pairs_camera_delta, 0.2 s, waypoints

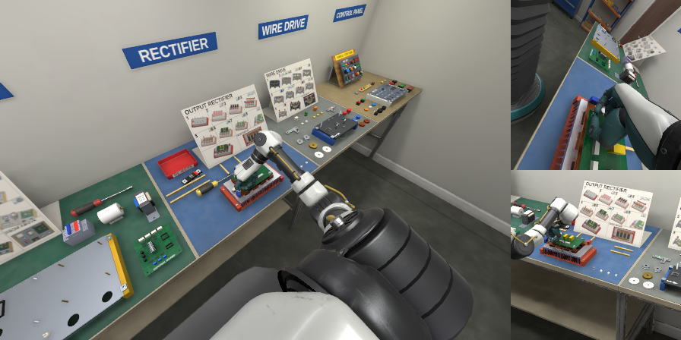R -41 75 758, -8 70 71, -86 31 -40, 2, tips 17 34 107, 18 57 109, 7 44 63, -10 43 56, -22 41 51. Base. Head -39 48. Camera 698, 0 -67 -75

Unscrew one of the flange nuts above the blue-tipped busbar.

position x=-1 y=+1 z=+1 rotation rx=+0.0 ry=+0.3 rz=+0.1 grip=+6 thumb thumb_x=+0 thumb_y=-5 thumb_z=+1 index index_x=-1 index_y=+5 index_z=+0 middle middle_x=+0 middle_y=+0 middle_z=+0 ring ring_x=+0 ring_y=+0 ring_z=+0 little little_x=+1 little_y=-1 little_z=+1 | base forward=+0 left=+0 turn_left=+0.0
